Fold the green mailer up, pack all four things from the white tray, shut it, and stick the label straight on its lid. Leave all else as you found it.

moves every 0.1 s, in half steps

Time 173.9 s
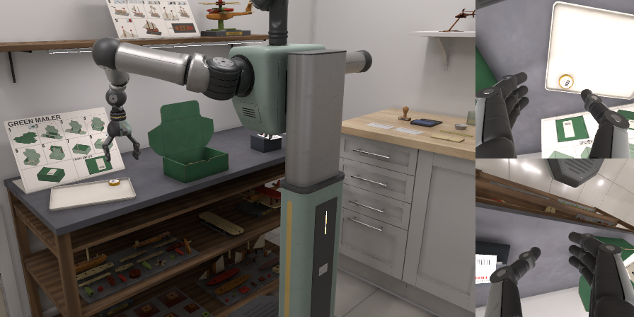C518 R535621716463593490458474413046t500467645i523531647m500531647r477531647e632540711 L380624643501600500407500463088t500554645i523448647m500448647r477448647e400522579

L442560516501538502500e499550542
L477528508501518502500
L501502502
hold
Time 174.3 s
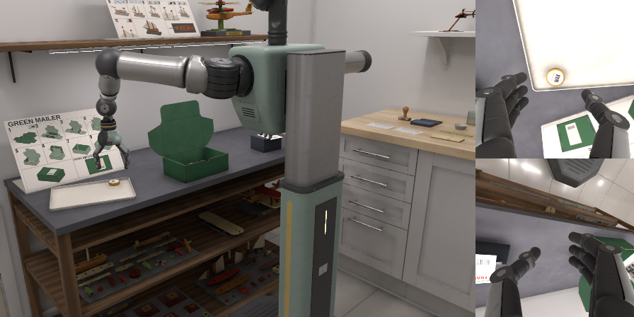C518 R535621716464593490458474413046t500467645i523531647m500531647r477531647e632540710 L372632646501600500402500479089t500554645i523448647m500448647r477448647e400528584

hold
hold
hold
L502500501
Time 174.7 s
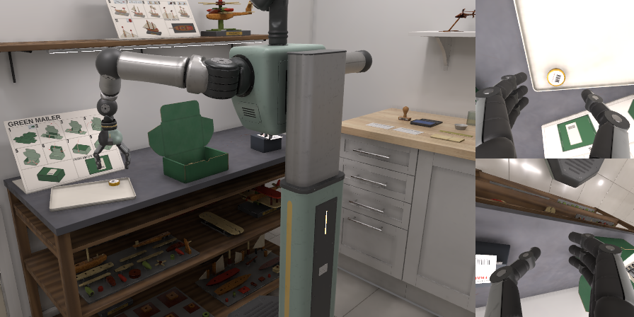C518 R535621716463593490458474413046t500467645i523531647m500531647r477531647e632540710 L372632646500600500402500479089t500554645i523448647m500448647r477448647e400528584

hold
hold
hold
L497510497t500496500i500501500m500502500r500501500
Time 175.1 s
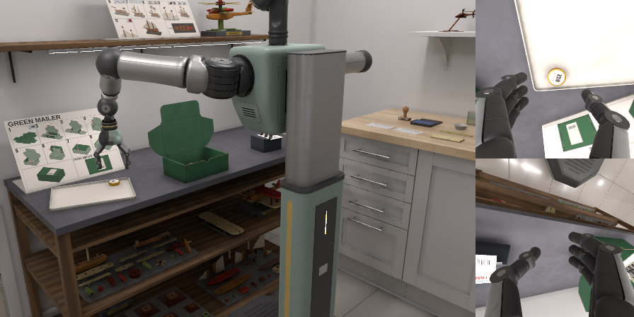C518 R535621716463593490458474413046t500467645i523531647m500531647r477531647e632540710 L373632646500600500402500479089t500554645i523448647m500448647r477448647e400528585

L495522495t500492500i500505500m500505500r500505500
L495528495t500489500i500508500m500509500r500508500
L497528497t500490500i500511500m500511500r500511500
L499528496i500511500m500512500r500511500
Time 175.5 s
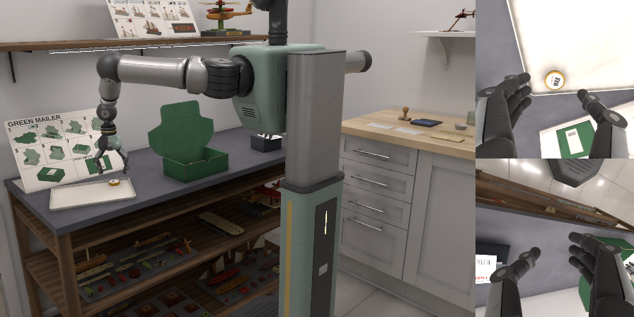C518 R535621716463593490458474413046t500467645i523531647m500531647r477531647e632540710 L371638646500600500402500479073t500545645i523455647m500455647r477455647e400532586

L501530498t500495500i500504500m500505500r500504500
L501532498t500496500i500504500m500505500r500504500e500534506
L499534498t500506500i500501500m500501500r500501500
L501532498t500500499i500506499m500505499r500506499
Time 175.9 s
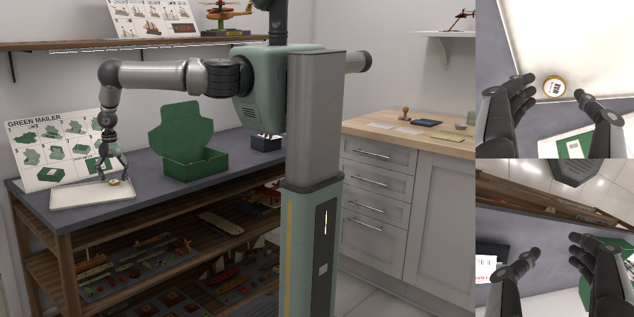C518 R535621716463593490458474413046t500467645i523531647m500531647r477531647e632540710 L371645645500600499402500479062t500542645i523461647m500462647r477461647e400538587

L502522499t500499500i500501500m500501500r500501500
L501516498t500496500i500502500m500501500r500502500
L501510498t500495500
L502504499t500498500i500502500m500502500r500502500
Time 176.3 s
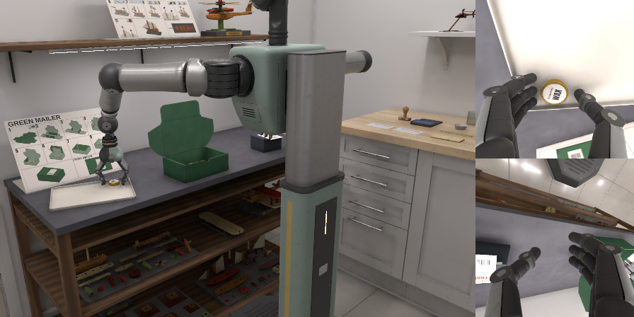C518 R535621716463593490458474413046t500467645i523531647m500531647r477531647e632540710 L371649645500600500402500479060t500541645i523463647m500463647r477463647e400540588

Lt500494499i500504499m500504499r500504499
L499504498t500491498i500506499m500505499r500506499
Lt500499500i500502500m500501500r500502500
Lt500498501i500504501m500503501r500504501
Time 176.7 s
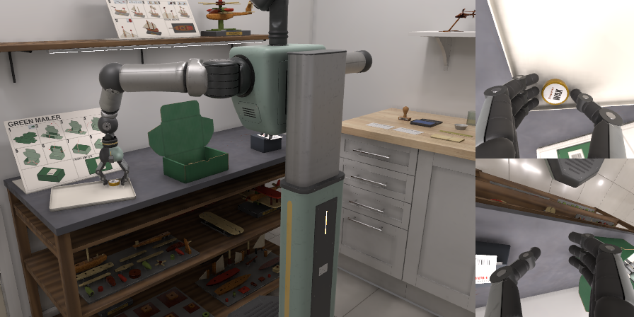C518 R535621716463593490458474413046t500467645i523531647m500531647r477531647e632540710 L371649646500600500402500479051t500535644i523466646m500467646r477467646e400540588

Lt500496501i500504501m500504501r500504501
Lt500495500
Lt500495500i500505500m500505500r500505500
Lt500495500i500505500m500505500r500505500
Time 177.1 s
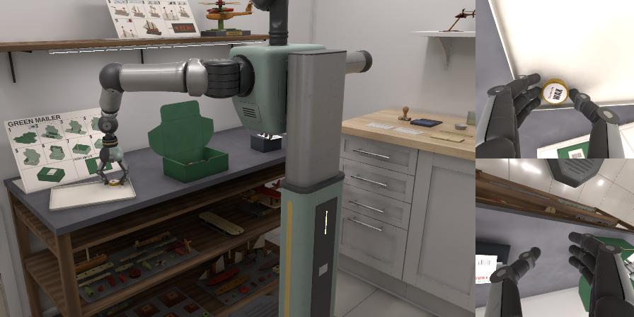C518 R535621716463593490458474413046t500467645i523531647m500531647r477531647e632540710 L372649646501600500402501479043t500532645i523469647m500471647r477470647e400540588

Lt500495500i500505500m500505500r500505500
Lt500499500i500505500m500501500r500505500
Li500505500r500505500
Li500505500r500505500
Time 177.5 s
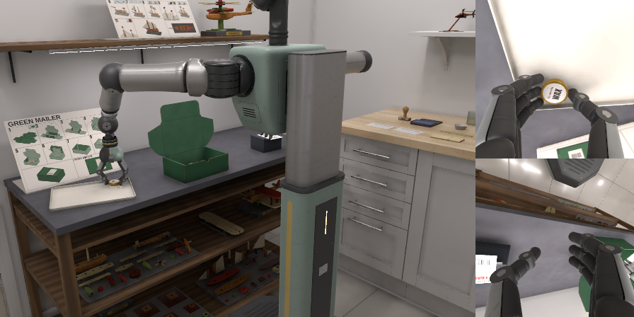C518 R535621716463593490458474413046t500467645i523531647m500531647r477531647e632540710 L371649646500600500402500479042t500530645i523475647m500471647r477475647e400540588

Li500505500r500505500
Li500505500r500505500
Li500505500r500505500
Li500505500r500505500
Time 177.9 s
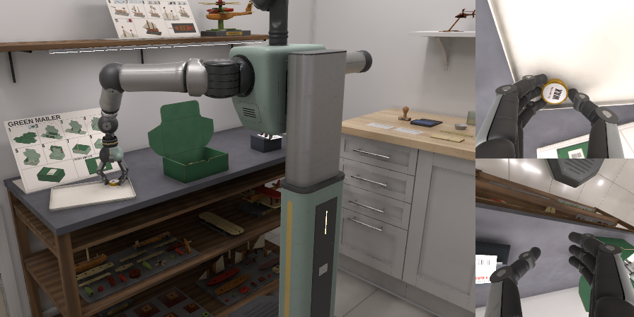C518 R535621716463593490458474413046t500467645i523531647m500531647r477531647e632540710 L371649646500600500402500479042t500531645i523480647m500471647r477480647e400540588

Li500505500r500505500
Li500505500r500505500
Li500505500r500500499
Li500501500r500501500
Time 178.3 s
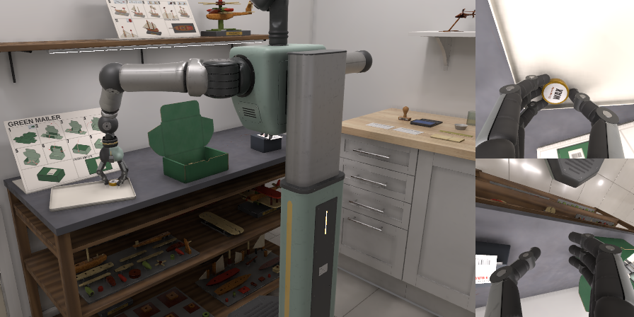C518 R535621716463593490458474413046t500467645i523531647m500531647r477531647e632540710 L372649646500600500402500479042t500531645i523483647m500471647r477482647e400540588

Lt500494498i500501499m500502499r500502499
Lt500491498i500503499m500504499r500505499
Lt500489497i500504498m500505499r500506498
Li500505499
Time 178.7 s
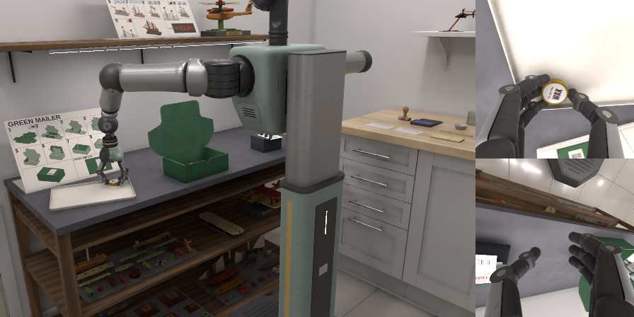C518 R535621716463593490458474413046t500467645i523531647m500531647r477531647e632540710 L371649646500600500402500479040t500529644i523483646m500472646r477483646e400540588

Lm500506499
Lt500491498
hold
L499500496
L499486496
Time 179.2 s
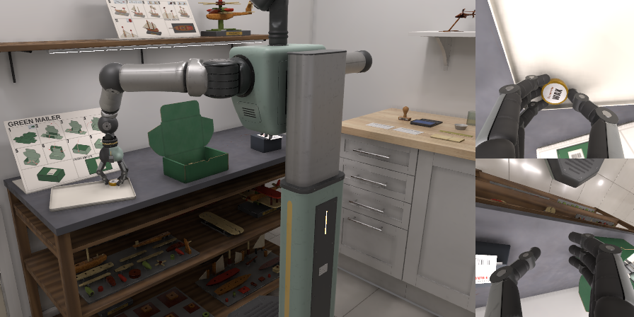C518 R535621716463593490458474413046t500467645i523531647m500531647r477531647e632540710 L371649646500600500402500479040t500529644i523484647m500472646r477484646e400540588

L499468496
L501454498
L506446498500502500500
L518438504500508500500
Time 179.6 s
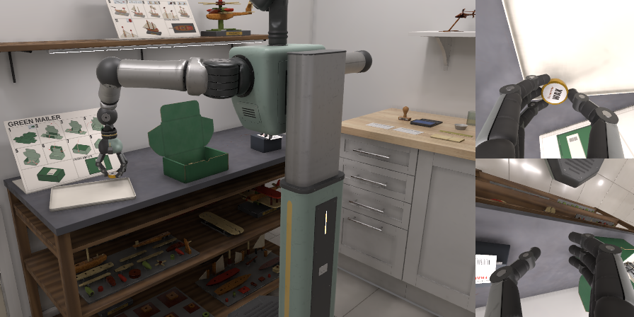C518 R535621716463593490458474413046t500467645i523531647m500531647r477531647e632540710 L372639646500600500402500480040t500529644i523484647m500472646r477484646e400535585

L533432506500516500500
L540430495500534500500
L544434478500552500500
L554448461500566500500e500458454
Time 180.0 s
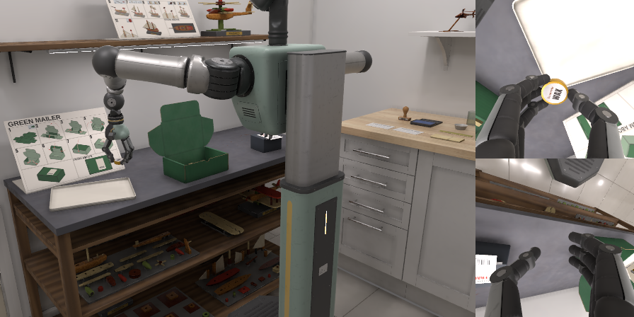C518 R535621716463593490458474413046t500467645i523531647m500531647r477531647e632540710 L381625644499600500401499511040t500529644i523484647m500472646r477484646e399526579

L568462454500574500500
L600480471499568498500
L625496493498554499500
L632498526498540501500e505488542
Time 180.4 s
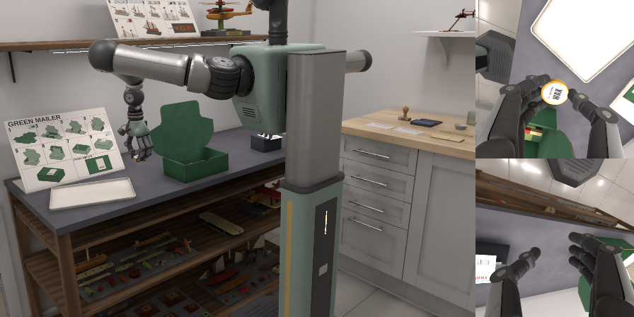C518 R535621715464593490458474413046t500467645i523531647m500531647r477531647e632540710 L404621640499600500416500555040t500529644i523484647m500472646r477484646e400521572

L624500551499528498500e510488574
L607500566499520498500e514494589
L592502572499514498500e521498598
L583502575502510499500e526502596
